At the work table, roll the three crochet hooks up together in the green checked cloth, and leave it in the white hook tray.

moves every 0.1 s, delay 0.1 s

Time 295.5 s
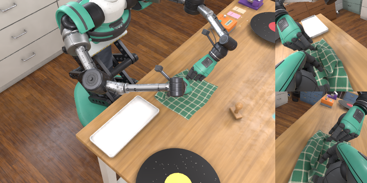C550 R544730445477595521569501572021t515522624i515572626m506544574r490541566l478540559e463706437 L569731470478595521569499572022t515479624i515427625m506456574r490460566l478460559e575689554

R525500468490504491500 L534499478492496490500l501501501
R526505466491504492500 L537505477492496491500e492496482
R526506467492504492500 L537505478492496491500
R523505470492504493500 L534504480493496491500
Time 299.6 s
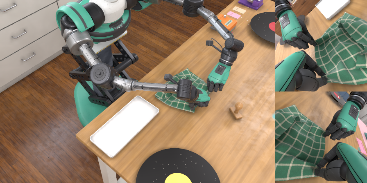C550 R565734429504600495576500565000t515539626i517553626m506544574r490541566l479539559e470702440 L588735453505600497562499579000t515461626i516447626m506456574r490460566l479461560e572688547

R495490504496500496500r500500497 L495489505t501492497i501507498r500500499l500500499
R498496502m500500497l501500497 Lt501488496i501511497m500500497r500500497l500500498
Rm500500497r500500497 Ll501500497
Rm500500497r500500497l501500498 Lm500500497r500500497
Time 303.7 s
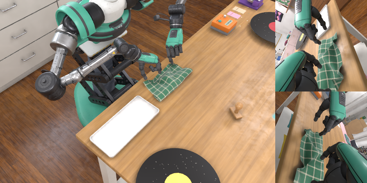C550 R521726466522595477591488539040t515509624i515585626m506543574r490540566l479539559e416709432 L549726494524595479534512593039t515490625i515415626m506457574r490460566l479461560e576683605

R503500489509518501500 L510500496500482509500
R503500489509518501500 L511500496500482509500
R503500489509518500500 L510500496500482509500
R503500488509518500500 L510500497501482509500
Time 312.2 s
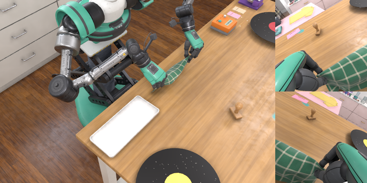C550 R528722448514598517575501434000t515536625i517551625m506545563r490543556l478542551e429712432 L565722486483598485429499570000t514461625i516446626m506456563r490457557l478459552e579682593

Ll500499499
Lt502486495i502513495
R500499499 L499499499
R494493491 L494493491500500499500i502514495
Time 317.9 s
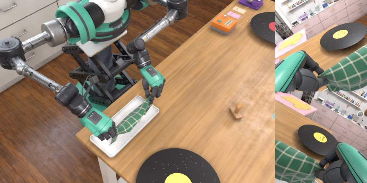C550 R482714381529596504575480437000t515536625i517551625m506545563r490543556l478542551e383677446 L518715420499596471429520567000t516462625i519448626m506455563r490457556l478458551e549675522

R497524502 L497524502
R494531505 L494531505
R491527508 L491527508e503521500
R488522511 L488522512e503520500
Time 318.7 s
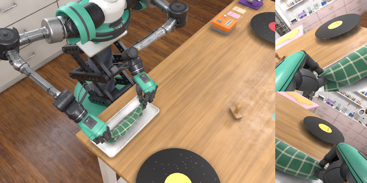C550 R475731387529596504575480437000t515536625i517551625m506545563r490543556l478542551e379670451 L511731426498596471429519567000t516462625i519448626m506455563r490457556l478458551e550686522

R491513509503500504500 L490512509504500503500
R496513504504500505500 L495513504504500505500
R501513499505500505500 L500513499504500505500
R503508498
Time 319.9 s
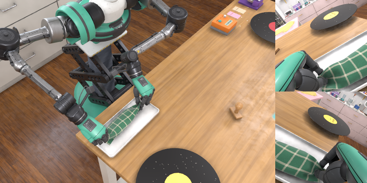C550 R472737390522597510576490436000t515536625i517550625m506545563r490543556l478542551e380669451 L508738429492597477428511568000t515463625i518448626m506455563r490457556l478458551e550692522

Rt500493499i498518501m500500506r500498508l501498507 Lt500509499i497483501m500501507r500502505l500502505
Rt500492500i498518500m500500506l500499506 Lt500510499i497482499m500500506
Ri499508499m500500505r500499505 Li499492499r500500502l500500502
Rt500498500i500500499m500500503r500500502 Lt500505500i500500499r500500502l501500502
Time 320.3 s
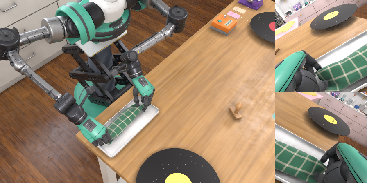C550 R472738390522597510576490436011t515529624i515567626m506544572r490541564l479539559e380669451 L508738429493597477428511568011t515470624i515433626m506456572r490460562l478461556e550692522

Lm500500501r500500502
R499494499t500495500i500504500 L500494501t500510500i500495500m500500501r500500502l500500502
R498483498t500494500i500506500 L502483502r500500502l500500502
R497473497m500500501 L503474503t500506500r500500502
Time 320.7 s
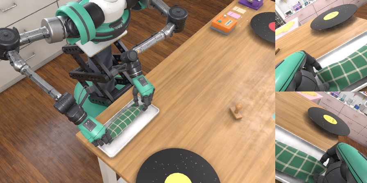C550 R472736390522597510576490436015t515526624i515568625m506544574r490541566l478539559e380669451 L508737429492597477428510568019t515477624i515431625m506456574r490460564l478460559e550692522

R497469497t500497500 L504470504t500499500e504485503
R496467496 L504468505e505482503
R494463493 L506463506e506473505
R493460492 L507459508501500501500e507470507
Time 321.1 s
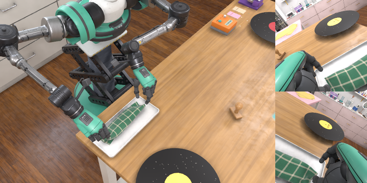C550 R471724388522597510576490436021t515522624i515572625m506544575r490541566l478539559e379667453 L510724430493597477428511568022t515479624i515428625m506456574r490460566l478460560e552687523

R492454490 L509454509e507469510
R492457492 L508458510
R493463493 L507463508
R495476495 L505476506
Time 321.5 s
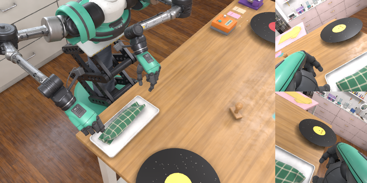C550 R467707385522597510576489436021t515522624i515572625m506544575r490541566l478539559e378666454 L513707434492597477428510568022t515478624i515428625m506456574r490460566l478460560e554676526

L503488502
R499497499
hold
hold
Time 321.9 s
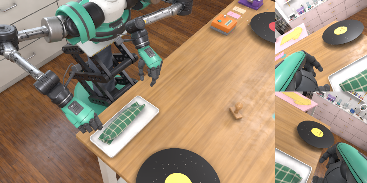C550 R466703383522597510576490436021t515522624i515572625m506544575r490541566l478539559e378666453 L514703435492597478428510568022t515478624i515428625m506456574r490460566l478460560e555673527

hold
hold
hold
hold
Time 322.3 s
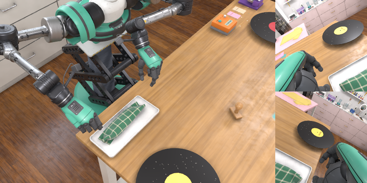C550 R466702384522597510576490436021t515522624i515572625m506544575r490541566l478539559e378666453 L514703435492597478428510568022t515479624i515428625m506456574r490460566l478460560e555673527

hold
hold
hold
hold
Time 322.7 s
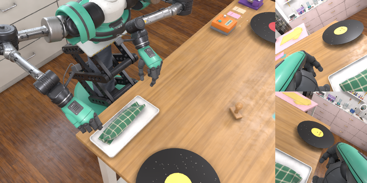C550 R466702383522597510576490436021t515522624i515572625m506544575r490541566l478539559e378666453 L514703435492597478428510568022t515478624i515428625m506456574r490460566l478460560e555673527

done
